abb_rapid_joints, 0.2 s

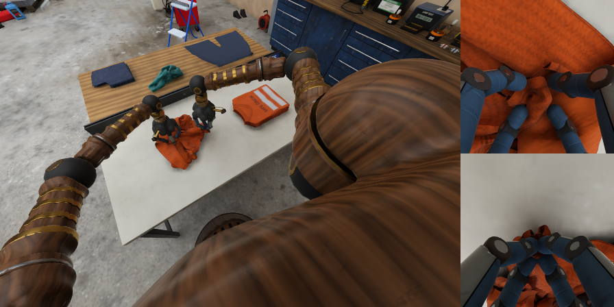R joints 50 82 -108 100 78 -74 -36, 670 -259 107, 0 0 -100, 0 100 0, 4, tips 0 -10 179, 12 0 179, -1 14 179, -15 2 179. L joints 9 65 -87 61 67 -81 -36, 762 -45 36, 0 0 -100, 0 100 0, 45, tips 0 33 179, 32 0 179, 0 -32 179, -32 0 179. Torso joints 431. Base. Head -34 60. Camera 94 -39 838, 40 -27 -87, -56 -83 0
T_ROB_R: MoveAbsJ [49.5,82.2,-107.9,100.4,78.1,-73.9,-36.2], vmax, fine, tool0;
T_ROB_R: g_MoveTo 4.1;
T_ROB_R: Set_thumb [0.0,-10.1,179.3];
T_ROB_R: Set_index [11.9,0.2,179.3];
T_ROB_R: Set_middle [-0.7,13.6,179.0];
T_ROB_R: Set_ring [-14.8,1.8,179.0];
T_ROB_L: MoveAbsJ [8.6,65.5,-87.4,61.5,66.9,-80.7,-35.8], vmax, fine, tool0;
T_ROB_L: g_MoveTo 44.7;
T_ROB_L: Set_thumb [0.0,32.6,178.5];
T_ROB_L: Set_index [31.8,0.0,178.7];
T_ROB_L: Set_middle [0.0,-31.8,178.7];
T_ROB_L: Set_ring [-31.6,0.0,178.6];
Set_torso [431.5];
Set_base [0.0,0.0,0.0];
Set_head [-34.0,60.5];

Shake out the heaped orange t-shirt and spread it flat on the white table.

T_ROB_R: g_MoveTo 0.0;
T_ROB_R: Set_thumb [0.0,21.2,156.1];
T_ROB_R: Set_index [-30.5,-0.5,143.2];
T_ROB_R: Set_middle [-0.1,-28.3,144.8];
T_ROB_R: Set_ring [28.0,-0.2,144.1];
T_ROB_L: g_MoveTo 37.4;
T_ROB_L: Set_thumb [0.0,28.6,178.5];
T_ROB_L: Set_index [26.8,0.0,178.7];
T_ROB_L: Set_middle [0.0,-26.8,178.7];
T_ROB_L: Set_ring [-27.6,0.0,178.6];
